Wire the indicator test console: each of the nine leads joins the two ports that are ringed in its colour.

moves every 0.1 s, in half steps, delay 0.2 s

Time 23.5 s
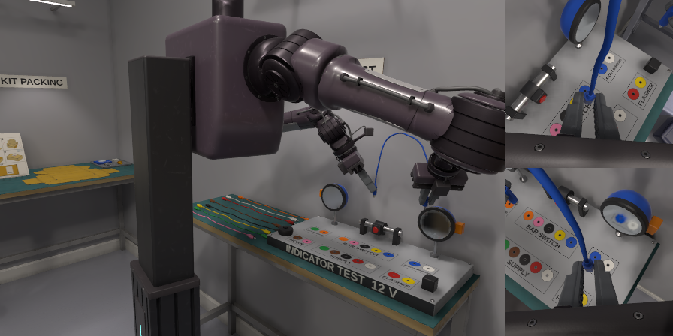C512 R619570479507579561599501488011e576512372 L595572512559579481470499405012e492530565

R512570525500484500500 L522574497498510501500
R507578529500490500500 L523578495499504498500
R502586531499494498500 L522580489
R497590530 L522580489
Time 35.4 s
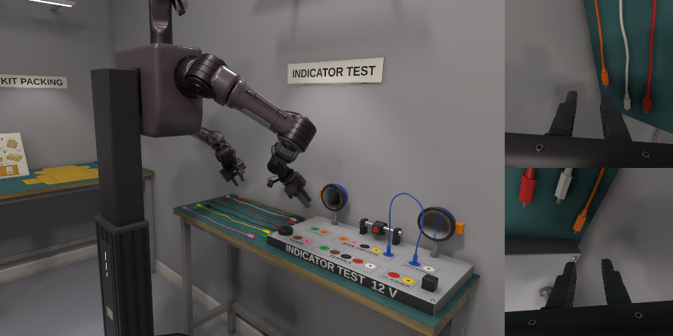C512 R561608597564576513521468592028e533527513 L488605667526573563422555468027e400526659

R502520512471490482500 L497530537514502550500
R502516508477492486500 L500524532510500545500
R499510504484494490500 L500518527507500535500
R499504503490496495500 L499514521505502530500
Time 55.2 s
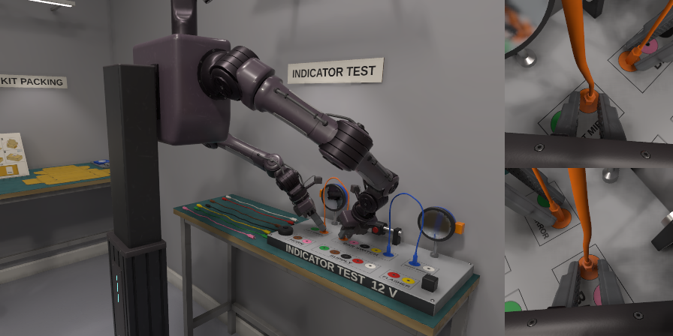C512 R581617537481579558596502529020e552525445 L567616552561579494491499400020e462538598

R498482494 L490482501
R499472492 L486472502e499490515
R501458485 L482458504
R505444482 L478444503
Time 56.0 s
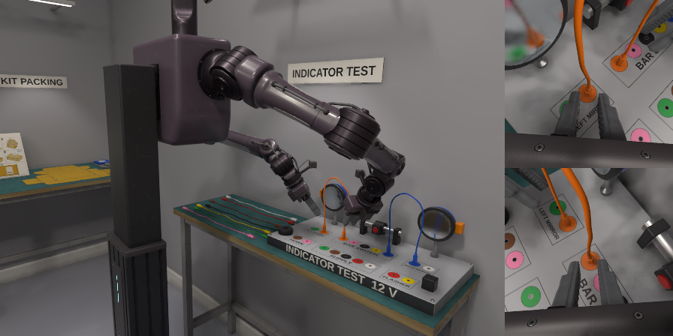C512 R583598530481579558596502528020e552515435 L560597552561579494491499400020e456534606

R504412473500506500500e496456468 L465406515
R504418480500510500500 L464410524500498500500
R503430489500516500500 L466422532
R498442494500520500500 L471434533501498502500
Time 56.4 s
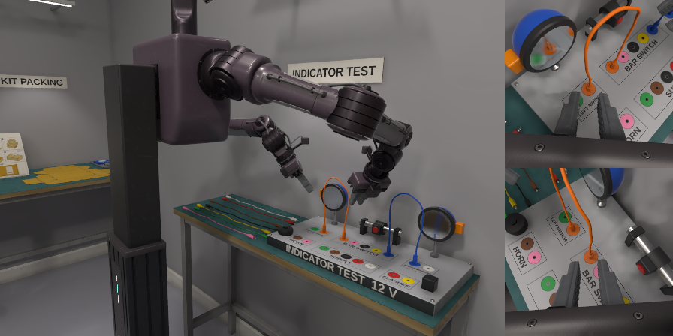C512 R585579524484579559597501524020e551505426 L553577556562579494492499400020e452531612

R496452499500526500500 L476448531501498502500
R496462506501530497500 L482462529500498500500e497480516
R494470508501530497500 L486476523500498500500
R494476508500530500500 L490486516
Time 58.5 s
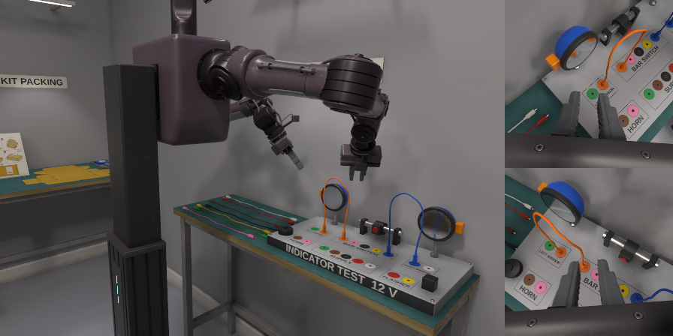C512 R585564526511579560598500482020e545495417 L547563565561579496493500400020e449526617

B502526505
B503539508
B503550512
B503557513
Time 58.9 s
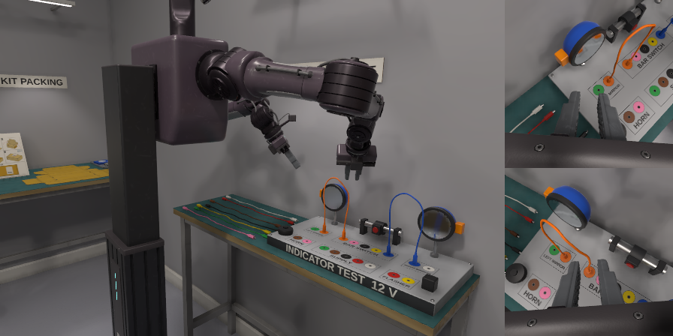C512 R579564535510579561599500483020e541495427 L541563574561579497495500400020e441526625

B503560514
B504560513
B504557513
B503550511
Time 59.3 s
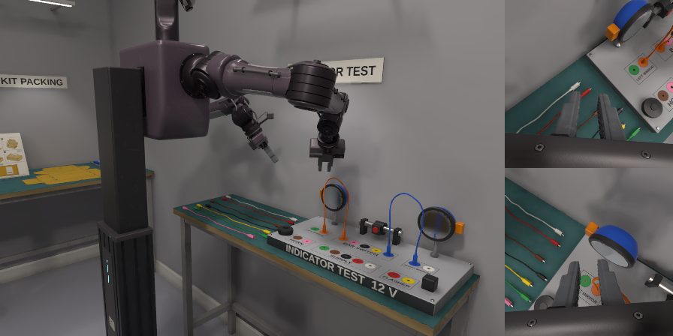C512 R562563564508579561599500487020e529495452 L522563601561579499499499400020e422526646

B502541510
B502529507
B501516504
hold
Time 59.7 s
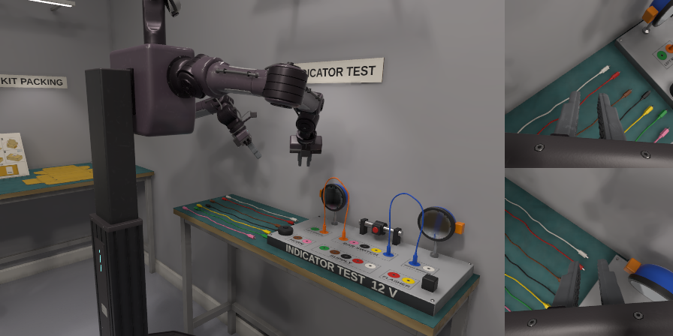C512 R549563583506579561600500490020e520495470 L508563619562579501502499400020e407526661

hold
R502500493
hold
hold
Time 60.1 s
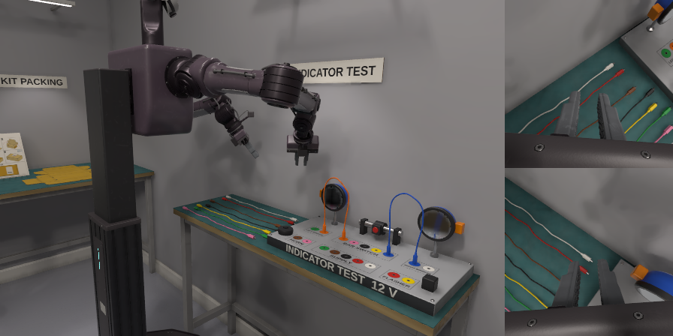C512 R549564582506579561600500490020e519494471 L508563618561579501502500400020e406526662

hold
hold
hold
hold
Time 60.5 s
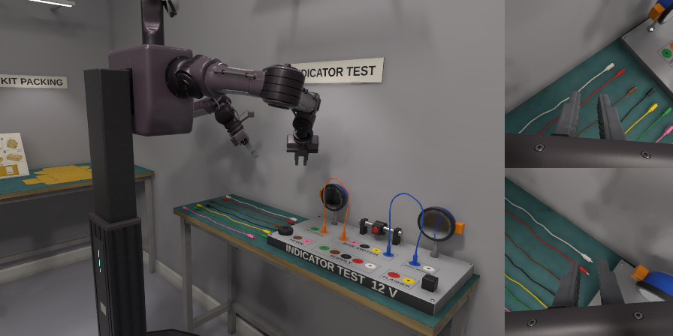C512 R548563584506579561600500491020e519495471 L507563619561579501502499400020e406526662

hold
R496504501497498497503 L490504507503502501500
R495512504493494492504 L482512514507506502503
R495522504491490484500 L474522523513512502500
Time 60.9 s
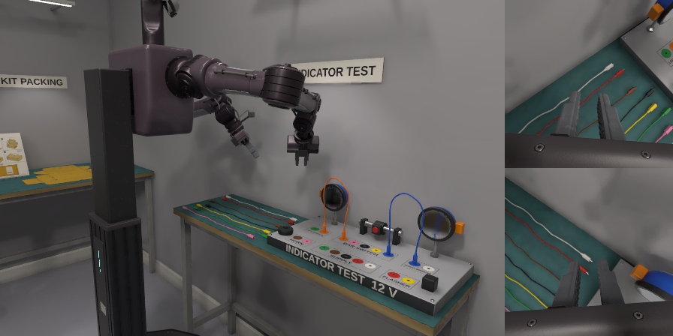C512 R549564583506579560600499491020e519495472 L507564619561579501502500400020e406526662

R494532502487486479507 L466530532520516502504
R494542502481480473500 L458540541527520504500
R497548503479476467500 L451550549532522509503
R497556505475472462500 L446558561539524511500
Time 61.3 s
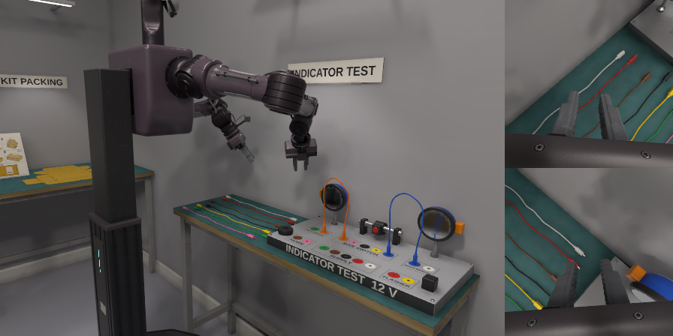C512 R548571584512584553599484503027e521500476 L501570626559580506490515402024e397525665

R497560505474470458500 L445560570545526511500
R497558505473470456500 L447558576550524511500e450476516
R499554504473470456500 L449556577551522515500e467474515
R501552508471470457500 L456552577550516520500e489480510
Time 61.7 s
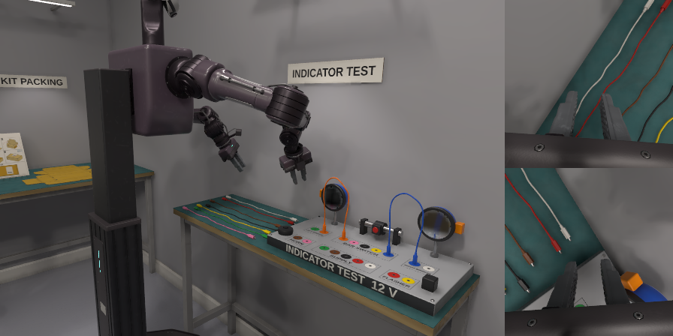C512 R549584585528587541586458530027e523509482 L490584641555581522470544415026e385522668

R499550511469470457500 L463550575550512524500
R500546515466472459500 L471546572549508528500
R499544517464474461500 L476542569545504534500
R499544521461476464500 L480540563538502540500
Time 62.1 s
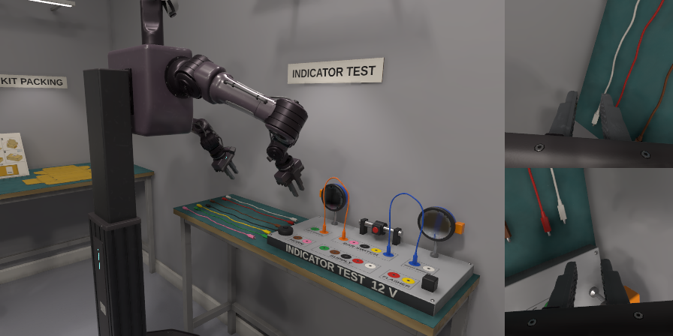C512 R549596588548583530559445558027e524517490 L481595658544577547452564440026e386519670

R499542523455480466500 L483538558532500547500
R496540527452482469500 L485536551527498552500
R495538529450486474500 L484536543522496554500
R497536528449488479500 L484536537514498556500
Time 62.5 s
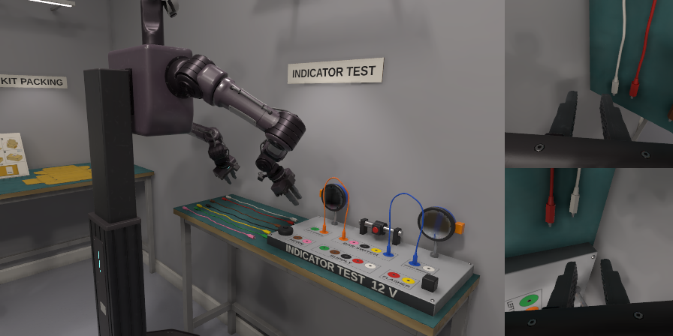C512 R549606593564575513535456583027e524526507 L478604671518573566430557456026e397529663

R494534527452490482500 L483534531508500558500e568542436
R495528523458494486500 L485530524505500555500e564526444
R493522519465496490500 L485528519503500549500e557512456
R494516514473496494500 L486522515502502539500
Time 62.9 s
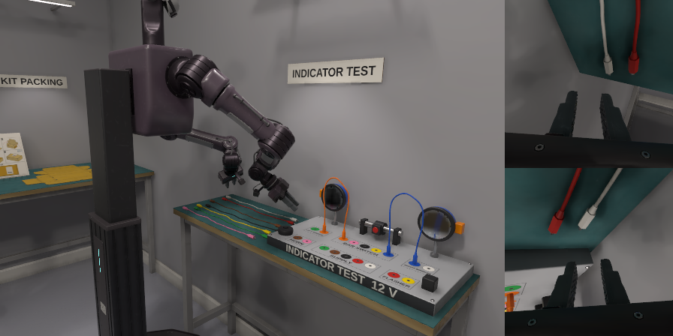C512 R549613599574566492524486596027e518536528 L475612679487568572412525459026e410539649

R497510509482496495500 L489516512502502531500
R497502505491498497500 L494508508500502521500
R498500501 L495504504500502515500
hold
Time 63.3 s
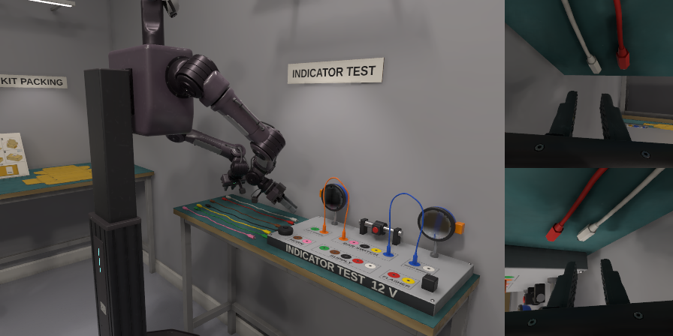C512 R548616602577562484521500598027e514538537 L473616682471562573408503461026e420538644

R499498496500500500500
hold
R497498499
L497500499
L497506499
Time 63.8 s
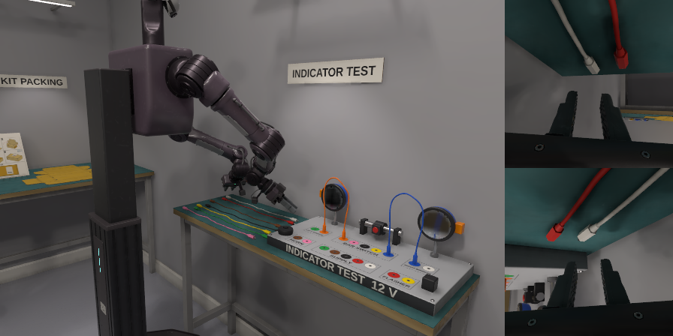C512 R548616602577561484521500598027e514538537 L473616682470561573408500461026e421538643

L499514498
L499524498498500501500
L499532498
L497534499
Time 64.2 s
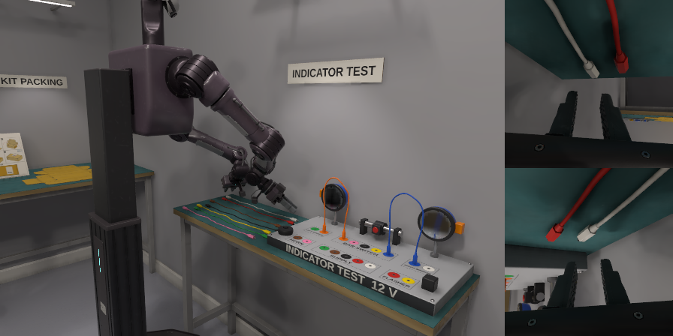C512 R548616602577562484521500598027e514538537 L473618682469561573408500461026e422538643

L497528499
L497518499
L497508499
L497506497
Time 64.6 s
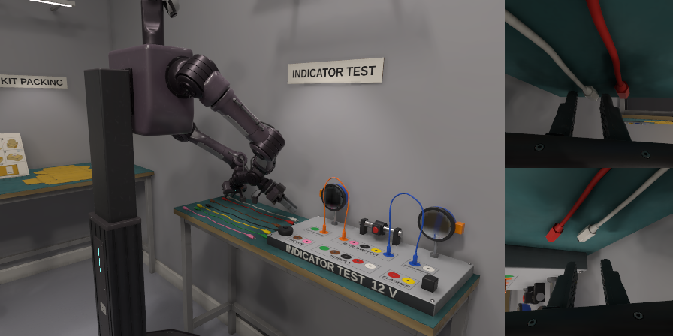C512 R548616602577562484521500598027e514538537 L473626683469562572408500461026e426537639

L497506497497498499474
hold
hold
hold
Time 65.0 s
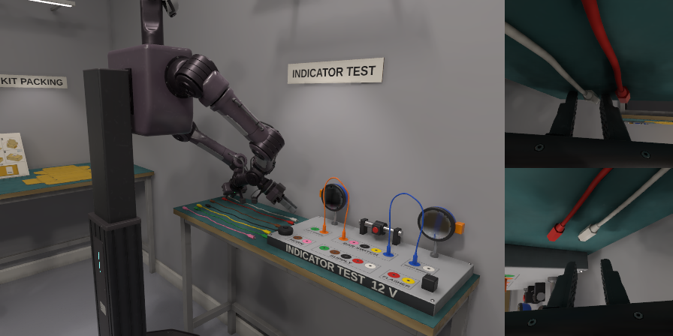C512 R548616602577562484521500598027e513538537 L473626683469561573408500460026e426537639

L496506499
hold
L495502497496502499500
R498500501500502500500 L497492497492504496500
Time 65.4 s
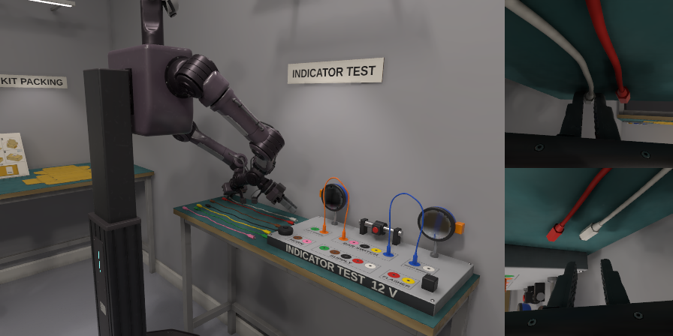C512 R548616602577562484521500598027e514538537 L474626682469561573408500460012e426537639

R498502501500508500500 L498484494483506493500
R496504499500518500500 L502476493474508492500
R496506499500524500500 L504476492469510489500
R496508499500526500500 L503480491469510489500
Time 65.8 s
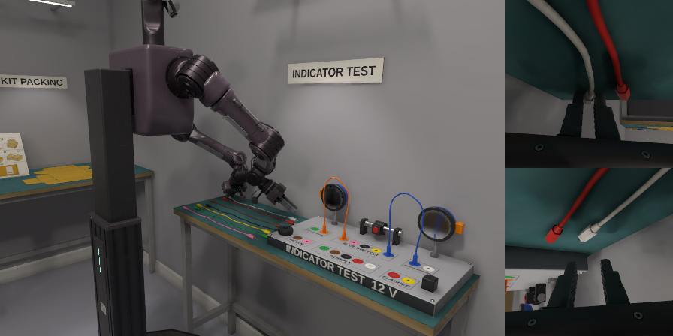C512 R548617602576562480525500597027e511540539 L474624682474569568407500464012e420537645

R497508499500522500500 L504486492472510490500
R497506497500518500500 L504492494481506493500
R497502497500512500500 L501496496491504497500
hold
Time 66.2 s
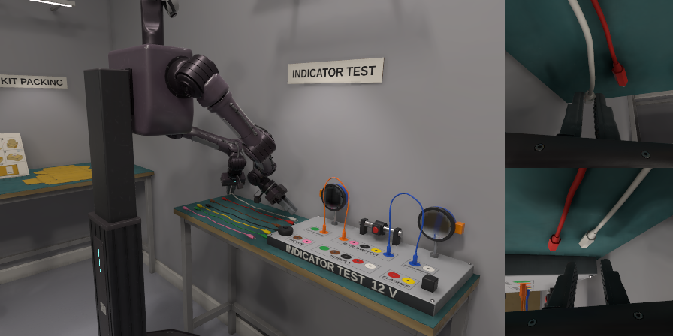C512 R548619602571562467542500591027e506542546 L475621681484584553404500471012e413535652

hold
hold
R497508499 L499498498
R498518501
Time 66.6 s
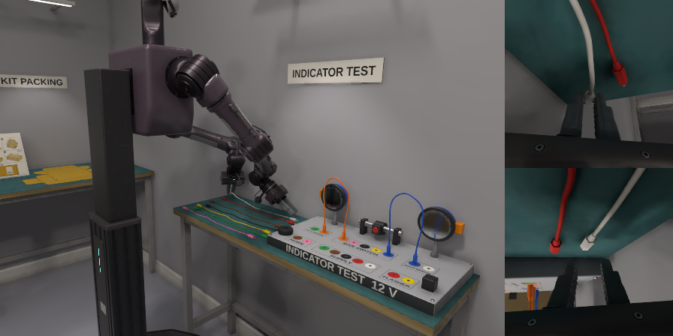C512 R547619602570562464545500589027e505542546 L475621680485585551404500472012e412535652

R498526501
R498530501501500497500
R498522501
R499510498
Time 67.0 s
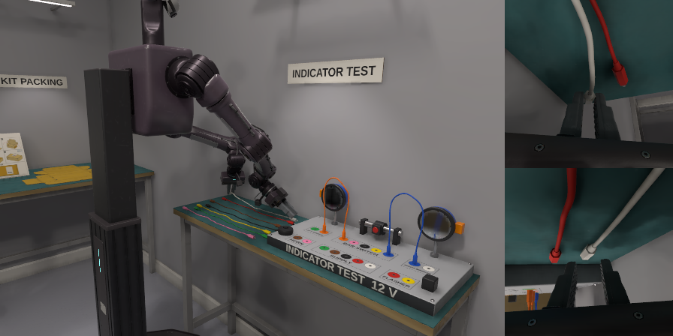C512 R547624602570562464545500589027e503541550 L476621680485585551404500472012e412535652

R499506496
hold
R499506498501500502473
hold
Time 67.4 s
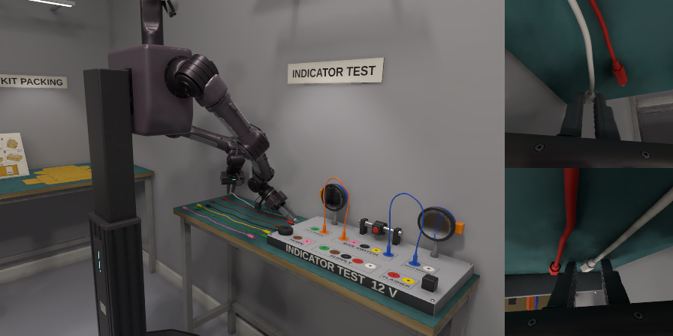C512 R547626603571561464546500589027e502541552 L475620680486585551404500472012e412535652

hold
hold
hold
hold
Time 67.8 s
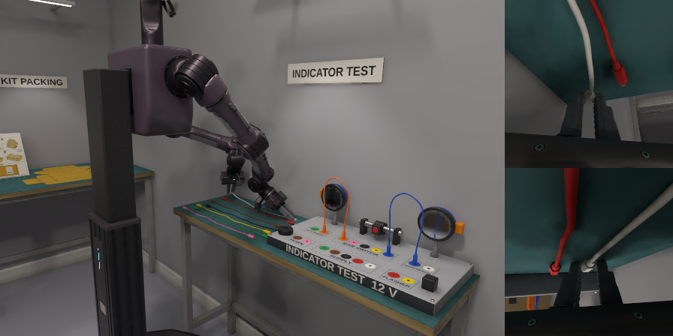C512 R547626603571560463546500589012e502541552 L475620680486585551404500472012e412535652

hold
hold
hold
R501504497507500502500 L503496495499496496500
R501500496513500502500 L504494492498492492500
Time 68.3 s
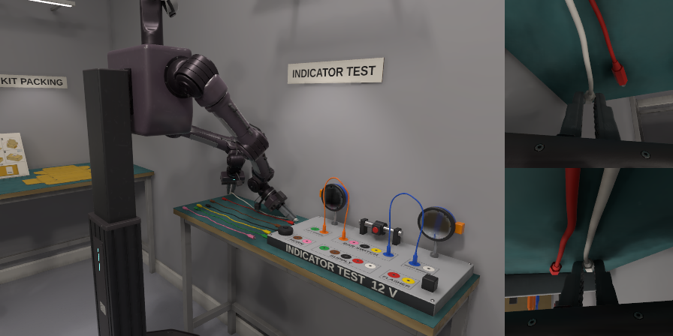C512 R547626603571560463546500589012e502541552 L475620680485585551404500472012e412535652

R501496496521500500500 L506490487496488487500
R500488494527500498500 L508486480494484481500
R499478490534502500500 L511482475493480473500
R496472489540504502500 L514480470491474467500
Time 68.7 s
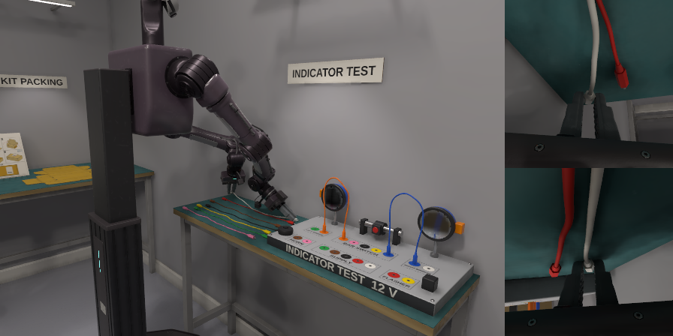C512 R547626603571564470546490588012e507542544 L477619678489587547407507465012e409536653

R496466489549506501500 L518474465490470463500
R498462488553506502500 L523470461487466460500
R498460486552504506500 L526468458487464458500
R497456484554504510500 L528466455486464456500
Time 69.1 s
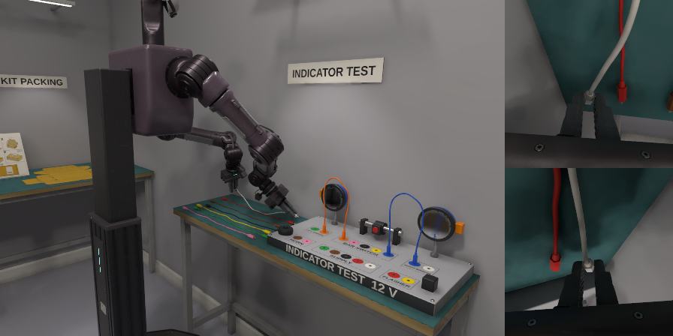C512 R547620601570571488548466581012e514540530 L480615673501591542418524449012e403538653

R497452484554506516500 L527460453486464456500
R496448482550508520500e521452415 L528456451487464458500e469510495
R494444483548510525500e509456417 L530450444485466461500
R494442483543510530500e500460420 L533446439483466461500
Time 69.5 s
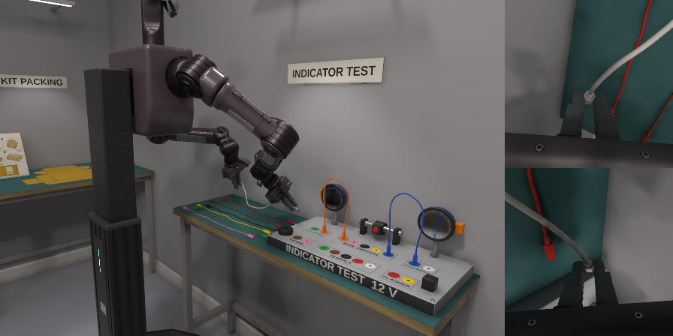C512 R547609597562576518557440556012e523528505 L487606662523591534450541424012e392543651

R494438483538512534500 L534440436482466464500
R494434483535514537500 L534436435481466468500
R493432485532516542500 L532432431480468471500
R494428489529518545500 L532430429479470473500
